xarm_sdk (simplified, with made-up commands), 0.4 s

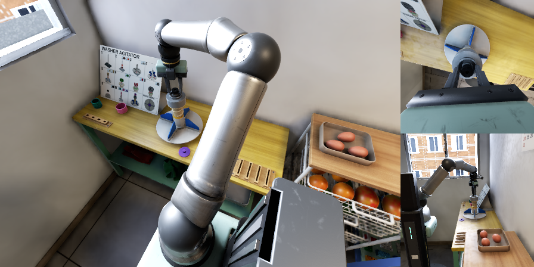R 308 -445 246, 0 0 -100, -93 -37 0, 38. Camera -37 80 712, 25 -58 -77, -92 -40 0
arm.set_servo_cartesian([307.8, -445.1, 245.8, 179.7, -0.1, -68.2])
arm.set_gripper_position(294)

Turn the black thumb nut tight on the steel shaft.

arm.set_servo_cartesian([307.7, -444.8, 245.6, 179.8, 0.0, -69.0])
arm.set_gripper_position(170)
